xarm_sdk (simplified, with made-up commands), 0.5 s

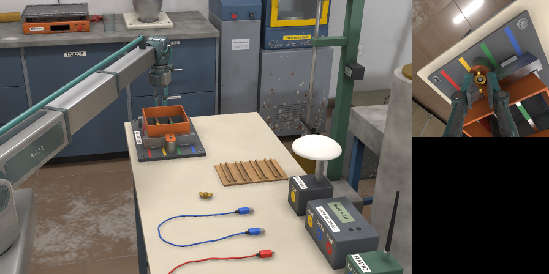R 557 841 87, 0 0 -100, 85 -52 0, 18. Base. Camera 341 -971 804, 19 88 -43, 98 -21 0
arm.set_servo_cartesian([557.2, 841.0, 86.7, 180.0, 0.0, 58.4])
arm.set_gripper_position(159)
base.move(0.0, 0.0, 0.0)

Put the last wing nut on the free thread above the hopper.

arm.set_servo_cartesian([559.0, 825.4, 136.5, 179.8, 0.4, 54.2])
base.move(0.0, -0.1, 0.0)
